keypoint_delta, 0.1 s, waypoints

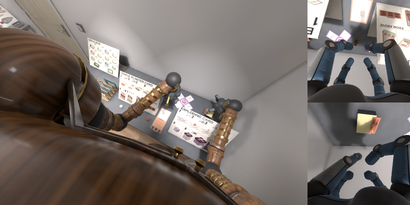R 556 880 409, 23 89 39, -33 -31 89, 15, tips 0 0 179, 34 0 132, 0 34 132, -34 0 132. L 124 755 444, 7 97 22, -89 17 -43, 51, tips 0 36 178, 35 0 179, 0 -35 179, -36 0 179. Camera 1026, 0 89 46, 100 0 0

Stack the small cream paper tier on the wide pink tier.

R500500500501502497498499505t500500500i500500500m500499500r500500501 L483498501493500493501502497t500500500i500500500m500499500r500500500
